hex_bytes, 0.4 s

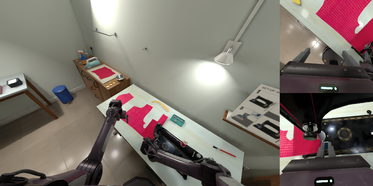R 128 849 292, 42 80 43, 72 -1 -69, 11. L -162 696 405, 0 100 0, 99 0 -11, 110. Base. Camera 1661, 0 68 73, 100 0 0

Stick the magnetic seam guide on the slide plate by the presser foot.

7BD7B18AA800800800FFF800800800800800800000800800800
